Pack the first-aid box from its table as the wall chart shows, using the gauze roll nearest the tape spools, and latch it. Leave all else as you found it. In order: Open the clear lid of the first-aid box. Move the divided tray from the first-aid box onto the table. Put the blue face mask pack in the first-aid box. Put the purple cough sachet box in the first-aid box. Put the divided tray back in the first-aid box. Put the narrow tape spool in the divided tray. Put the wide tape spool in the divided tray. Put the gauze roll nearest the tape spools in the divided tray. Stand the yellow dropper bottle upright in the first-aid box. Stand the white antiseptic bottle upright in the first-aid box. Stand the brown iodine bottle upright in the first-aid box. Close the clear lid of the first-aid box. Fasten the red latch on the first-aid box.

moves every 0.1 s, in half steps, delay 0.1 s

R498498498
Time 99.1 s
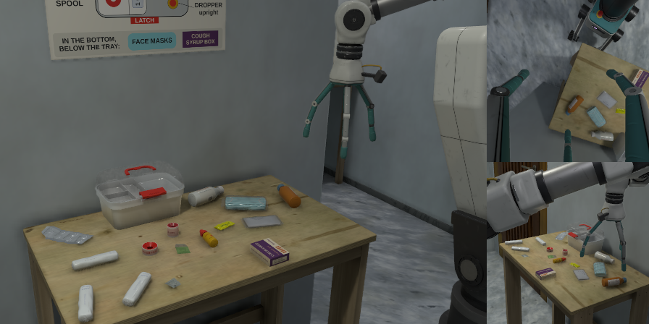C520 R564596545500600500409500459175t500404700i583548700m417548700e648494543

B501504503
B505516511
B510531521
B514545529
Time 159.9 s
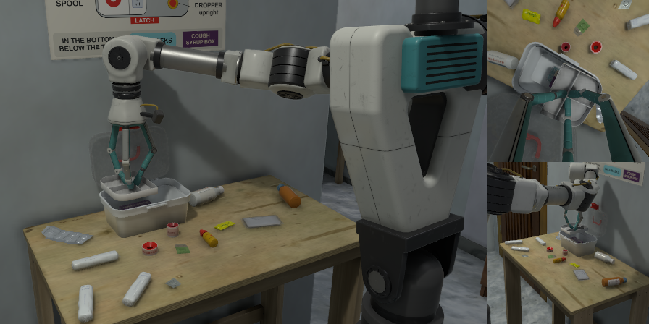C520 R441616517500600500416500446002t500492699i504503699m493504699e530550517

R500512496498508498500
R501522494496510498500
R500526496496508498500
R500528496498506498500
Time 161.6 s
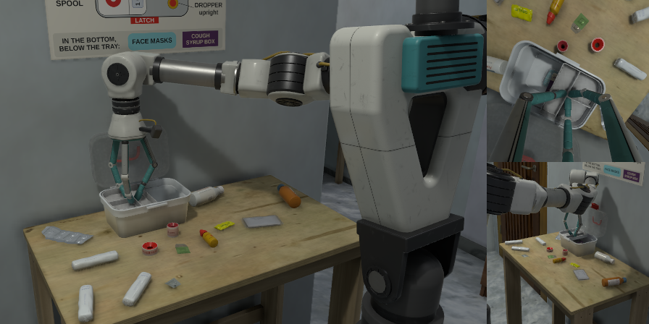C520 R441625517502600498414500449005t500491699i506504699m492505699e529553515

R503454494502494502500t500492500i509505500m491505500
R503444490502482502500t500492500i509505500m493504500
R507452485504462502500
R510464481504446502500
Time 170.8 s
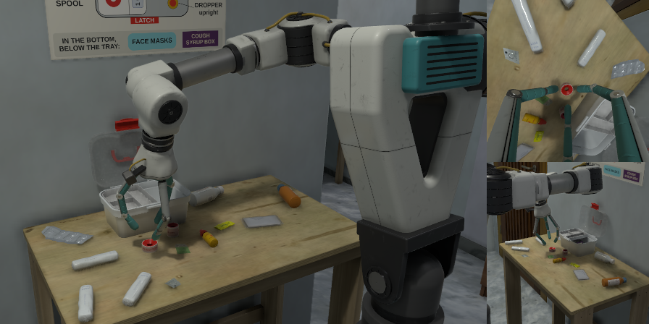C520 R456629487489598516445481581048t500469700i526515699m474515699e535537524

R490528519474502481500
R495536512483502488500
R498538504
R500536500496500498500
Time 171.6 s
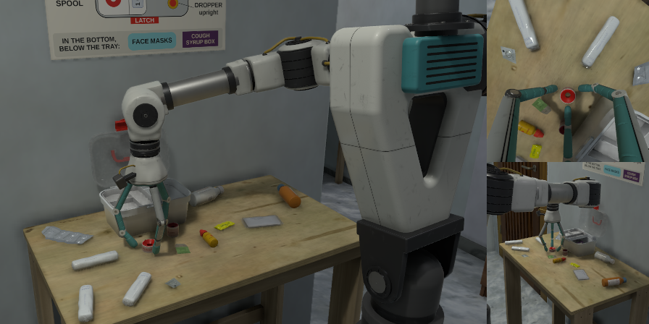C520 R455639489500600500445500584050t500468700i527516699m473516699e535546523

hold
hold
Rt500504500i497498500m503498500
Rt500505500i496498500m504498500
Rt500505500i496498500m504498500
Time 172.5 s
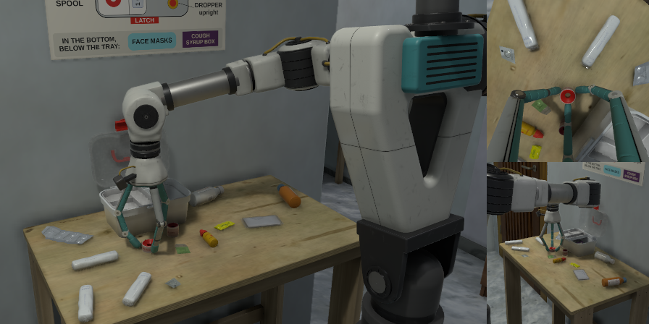C520 R455639489500600500445500584033t500478700i521512699m480512699e535546523

Rt500505500i496498500m504497500
Rt500502499i497498499m503498499
Rt500506498i491495497m508495497
Rt500510496i486492495m513492495
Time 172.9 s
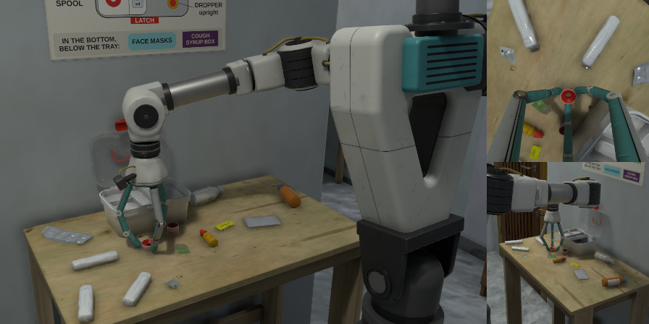C520 R455639489500600500445500584029t500480699i519511700m481511699e535546523

Rt500511496i486492495m514492495
R498494498t500510497
R498480498
R498458498
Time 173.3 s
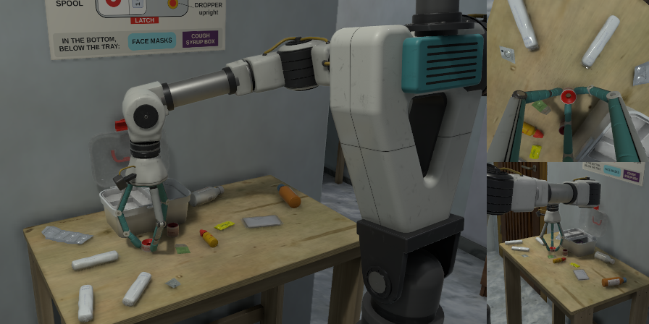C520 R455638489500600500445500584028t500481699i518511699m482511699e535546523

R496422502500498500500
R489396511500494500500
R473386532500486500500
R453400552500478500500
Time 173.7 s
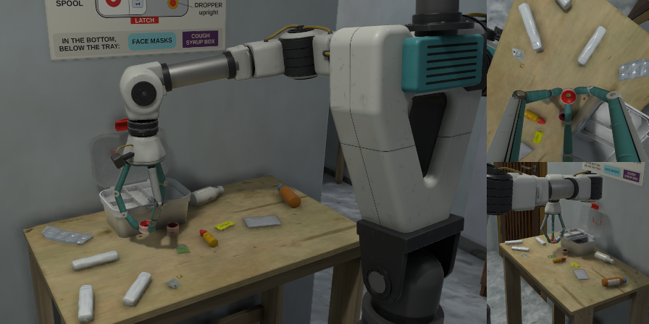C520 R454626491500600500444500583028t500481699i518511699m482511699e535541524

R435434574500470500500
R428468580500466500500
R441494567500472500500
R460502544502480500500
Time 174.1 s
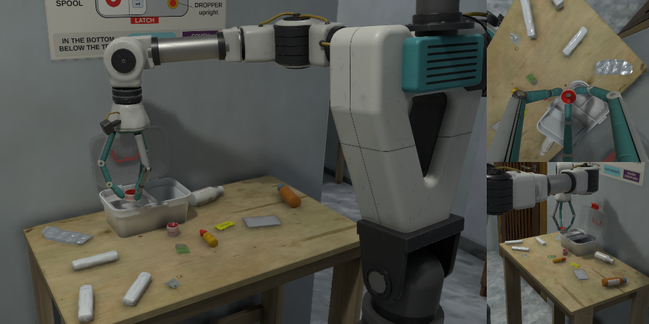C520 R442615504500600499429501570028t500481699i518511699m482511699e530535519

R480502522
hold
hold
hold
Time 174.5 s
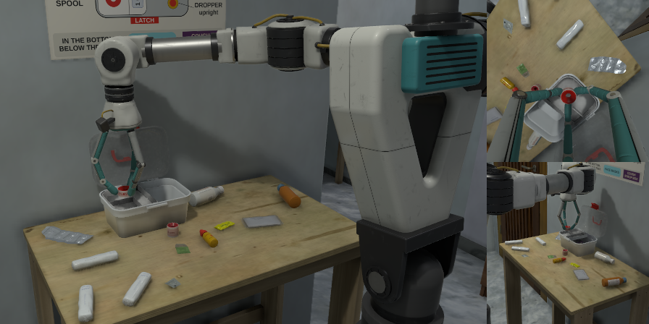C520 R439616508500600500426500567028t500481699i518511699m482511699e528535517

R500508498
R498518498t500509498i486492495m515493495
R498532498
R498536498
R500534498
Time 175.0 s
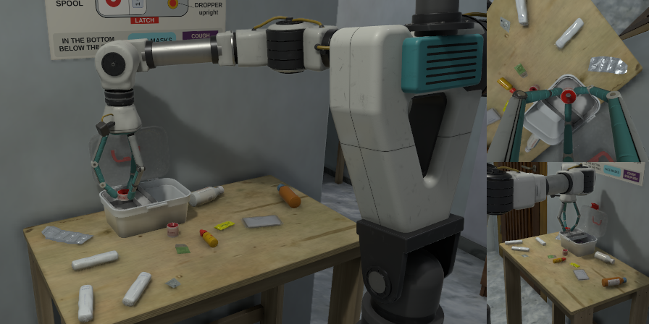C520 R439619508500600500426500567028t500481699i518511699m482511699e527538516

R502526498
hold
R500504498
hold
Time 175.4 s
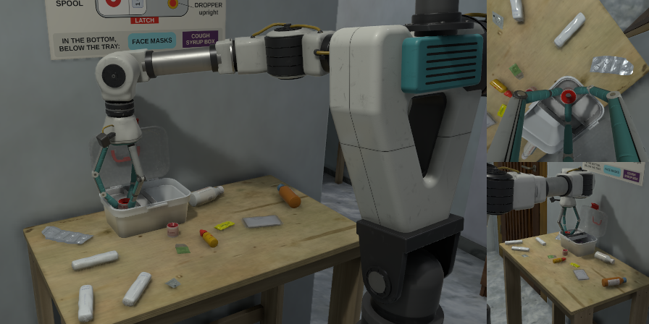C520 R439624508500600500426500567028t500481699i518511699m482511699e527540516

hold
hold
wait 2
R502498496
Ri485493495
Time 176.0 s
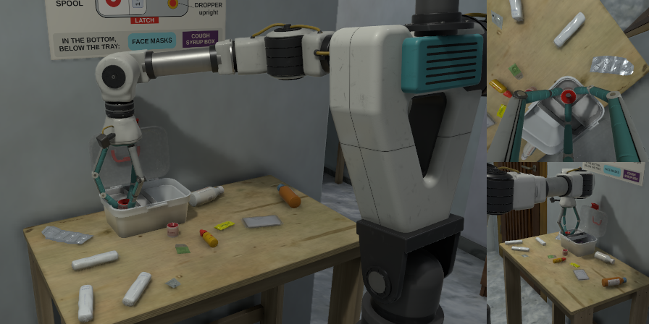C520 R439624508500600500426500567028t500481699i518511699m482511699e527540516

R502498498
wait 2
Rt500496500i504502500m496502500
Rt500497499
hold
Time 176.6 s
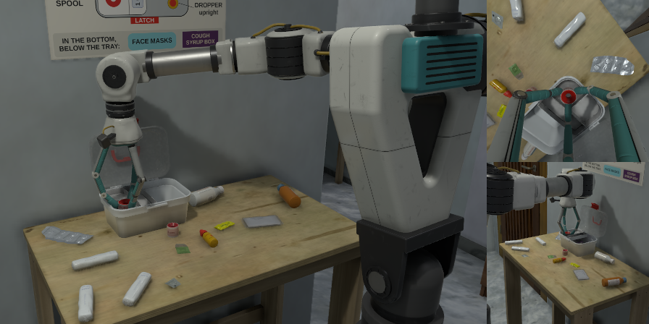C520 R439624508500600500426500567031t500479699i519511699m481512699e528540516

Rt500496499i505503500m495503500
Rt500494501i506503501m494503501
Rt500492502i507504502m493504502
hold
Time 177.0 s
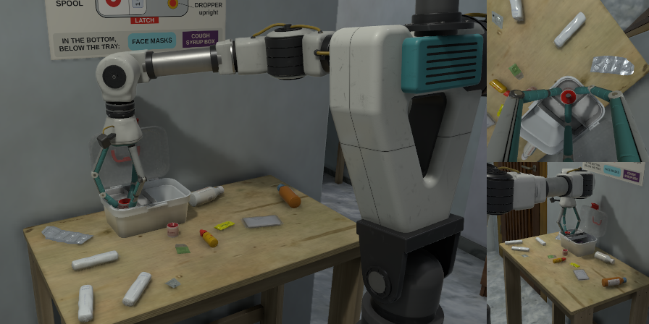C520 R439624508500600500426500567031t500479697i519511698m481511698e528540516

hold
Rt500494502i505504502m495505502
Rt500492502i506506502m494506502
Ri506507502m494507502
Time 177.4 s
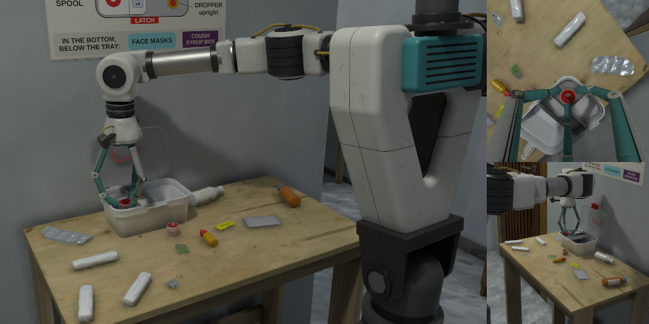C520 R439624508500600500426500567031t500478698i519511699m481511699e528540516

hold
Rt500491502i505507502m495508502
Rt500496502i503505502m497506502
Rt500498502i502503501
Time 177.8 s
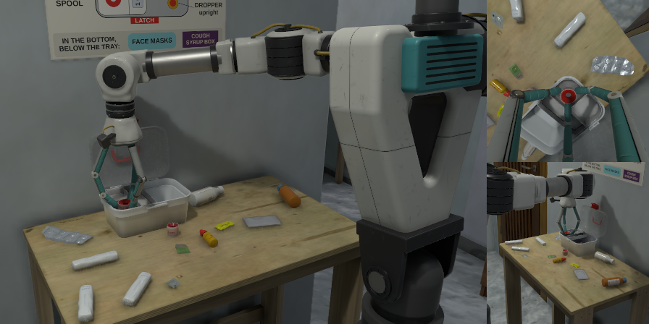C520 R439624508500600500426500567031t500478699i519512699m482511699e528540516

Rt500499501
Rt500497501m498502500
Rt500495501i502501500
Rt500494501
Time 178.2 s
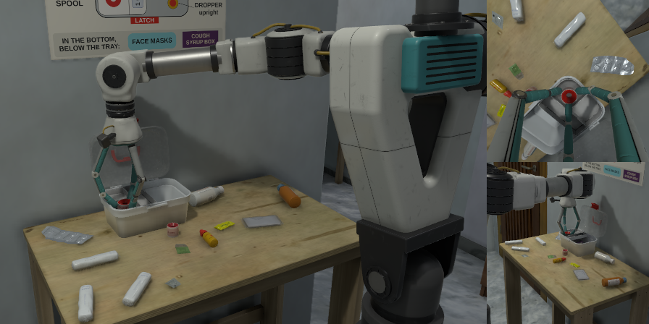C520 R439624508500600500426500567031t500479700i519513700m482512699e528540516

hold
hold
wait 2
R500498496504500500500t500499500i501501500m499501500
R500496496508500499500t500500501i501500500m500500499
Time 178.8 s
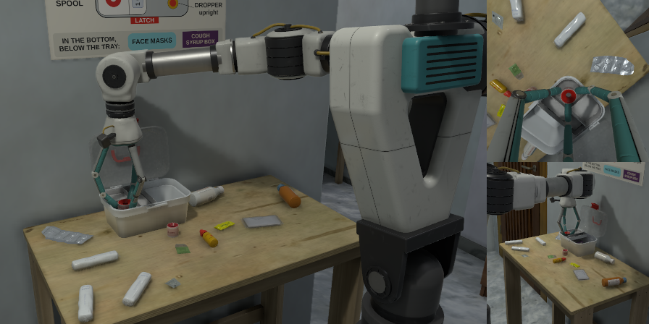C520 R439624508500600501426500567031t500478699i519512699m482511699e528540516

R501496494514500497500t500499500m499501500
R501496494518500496500t500498500i502501500m498501500
R501496494523500494500t500497500
R500494496523500494500
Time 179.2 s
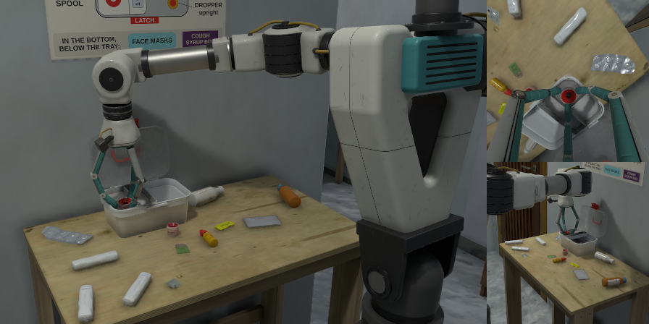C520 R439624508502599510426495567031t500478699i520512699m482511698e525537514

R498494496523500494500t500497500m497502501
R500490498520502496500i503502501
R500482498516500498500t500497500m496503501
R502472500t500496501
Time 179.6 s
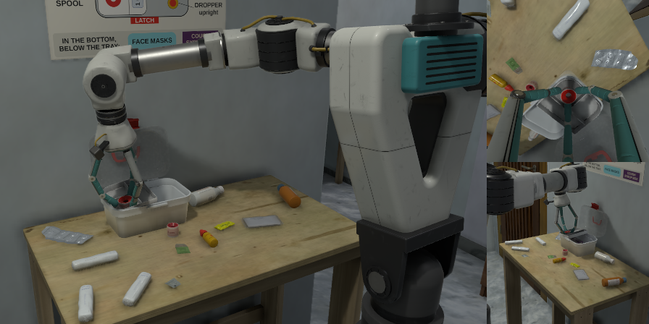C520 R439622508505597522426489566031t500478699i520512699m482510698e522534510

R500466500i504503501m495504501
R502468500
R502478498t500495501m494505502
R502488498i505504501
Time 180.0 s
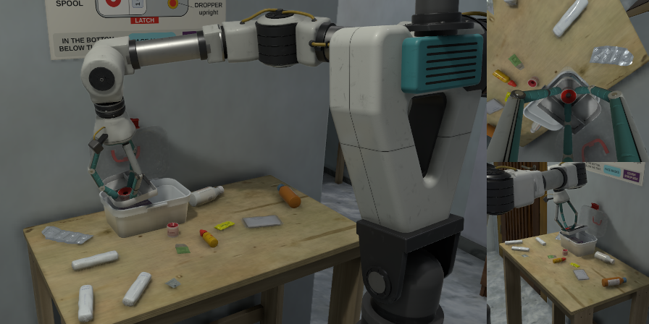C520 R439617509505597524426487566031t500478699i520512699m482510698e522531510

Rt500494501m493506502
hold
Ri506505502m492506502
Rt500493501m492507502
R500498498496500502500i507505502m491507502
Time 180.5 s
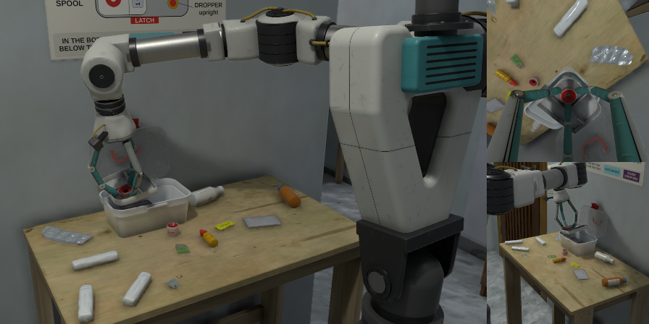C520 R439617509505597524426488566031t500478699i520513699m482510698e522531510

R500498500489500505500t500492501
R502498500481500510500i508505501m490508502
R504500502473500513500t500491502
R504502500473500513500i508506501m489508502
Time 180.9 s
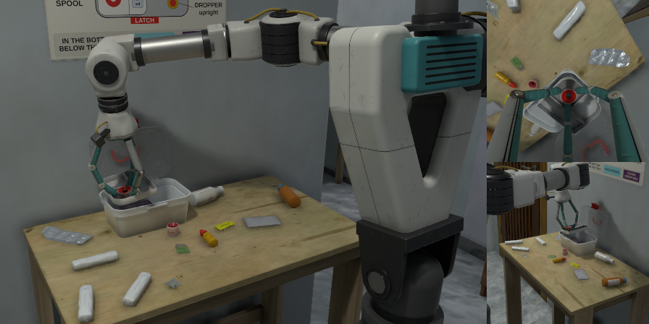C520 R439617508500599514426490567031t500478699i520512699m482511698e526533515

R504506500475500512500i509506502m489509502
R502514498483500508500t500490502m488509503
R502524498i509507502m488510503
R500530496i510507502m487510503
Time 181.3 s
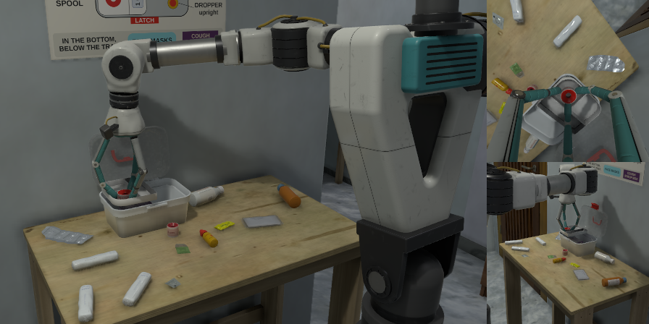C520 R439620508495600502427494568032t500477699i520512699m482510698e531537520

R500528498t500489502m487511503
R500522498i511507502
Ri510505502m489509502
Rt500487503
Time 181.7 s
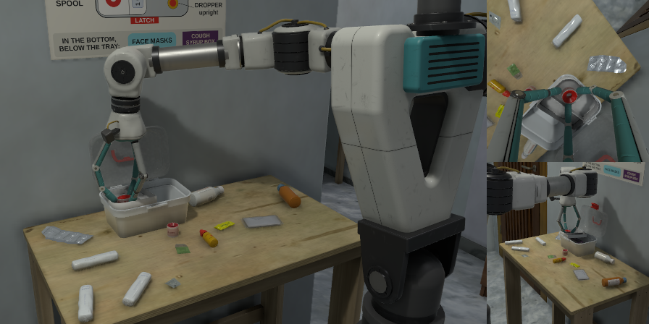C520 R439621508494600502427494568035t500479699i521515699m480513699e531538520

Rt500486503
hold
Rt500485503i510504503
R500512496
R500504498t500484503
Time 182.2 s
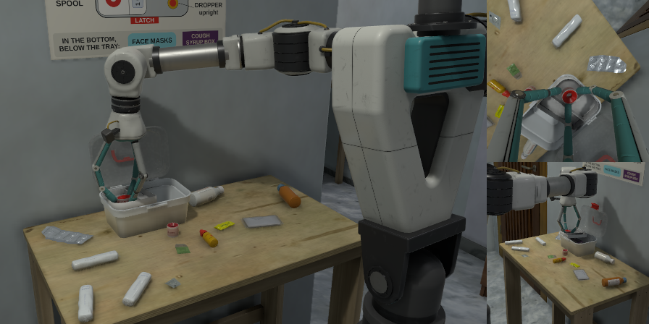C520 R439621508494600502427495568035t500478699i521515699m480512699e531538520

R500504500i511503503
R500502502t500484503
Ri510504502m489510503
R500504500
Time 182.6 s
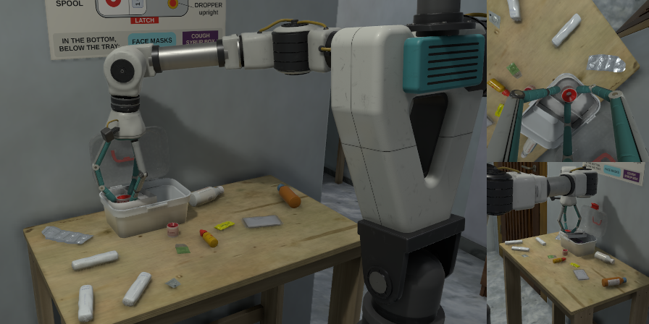C520 R439621509494600502427494568039t500474700i524514700m479511699e531538520

Rm490511503
R502506498i507504501
Rt500490501m491512503
Ri505503500
Rt500491501m491513503
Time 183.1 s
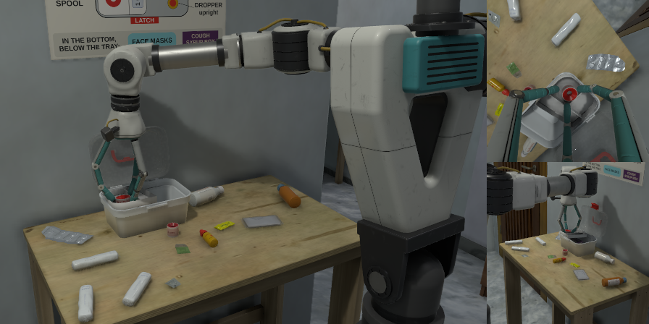C520 R439620509494600502427494568041t500473700i525515700m479511699e531537520

Rm492513503
Rt500496501i501499501m495508503
R500504500t500504499i497497499m502501501
Rt500509497i490494497m508497498
R498502504t500512497i486492496m512494497
R498498504t500497501i500500501m497503501
R498496504i502501502m495505502
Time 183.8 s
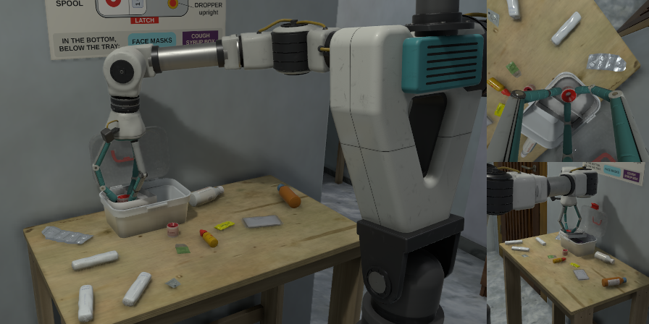C520 R439621509495600502427495568029t500480698i520511698m482509698e531538520

Rt500494501m494506502
Rt500498500m494506502
R500500502t500501500m494507502
Ri499500499m493508502
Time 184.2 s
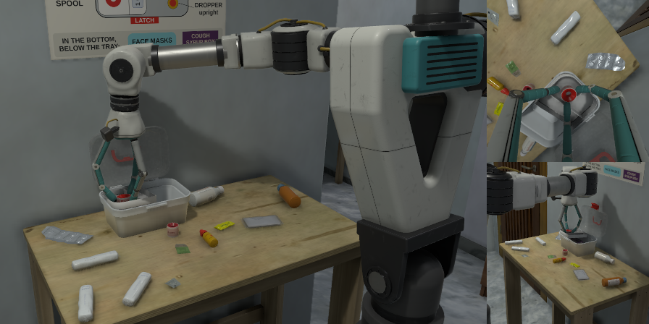C520 R438621510495600502427495568036t500474700i522512700m481509698e530537520

hold
Rm493508503
hold
Rm493508503
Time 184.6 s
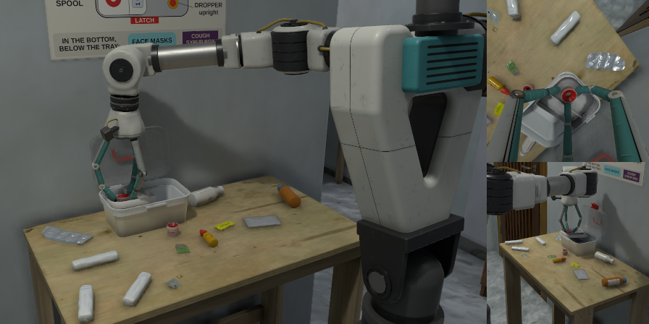C520 R438621510494600502427494568035t500476700i521512699m480511699e530537520

Rm492508502
hold
Rm492508502
Rm492508502
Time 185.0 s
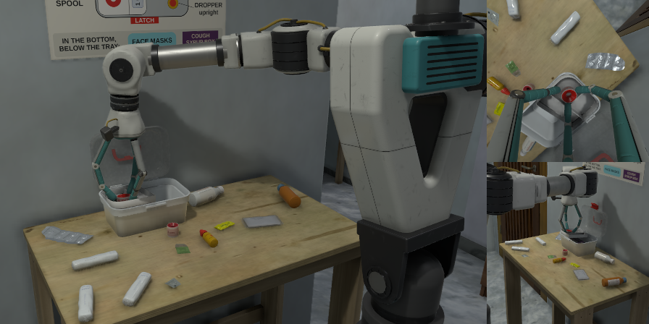C520 R438621510494600502427494568036t500476700i521512699m480512699e530537519

hold
Rt500499500m491508502
hold
hold
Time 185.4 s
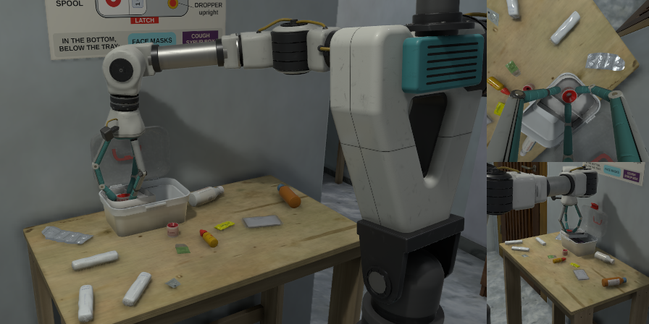C520 R438621510494600502427494568036t500476700i521512699m479512699e530537519

hold
Rm503498501
hold
hold
hold
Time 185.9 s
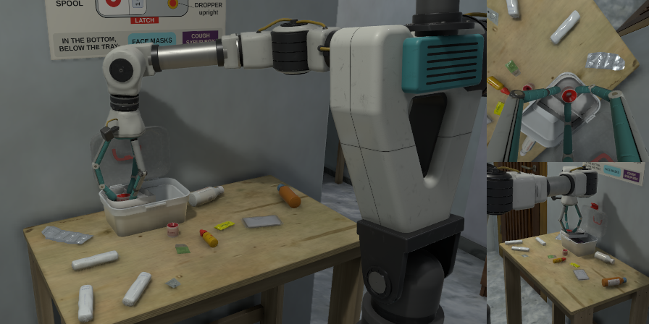C520 R438621510494600502427494568035t500475700i522512699m481510700e530537520

Rm501500501
Rm501499501
hold
hold
